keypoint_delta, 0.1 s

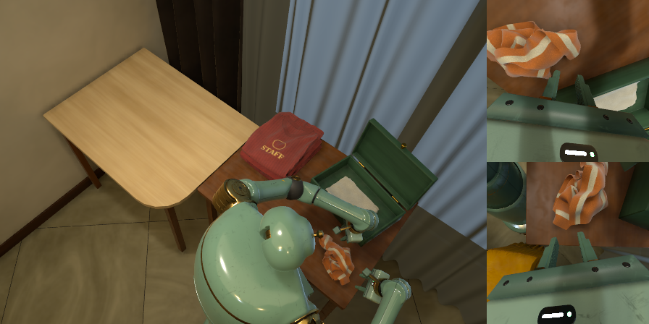R 481 1527 423, -29 87 39, 44 -24 87, 37. L 436 1518 617, -14 98 13, -5 -14 99, 31. Base. Camera 1615, 1 84 54, 100 -2 0

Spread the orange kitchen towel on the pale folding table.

R503503500504499505491496499 L495499505497501494512501496 B500500500
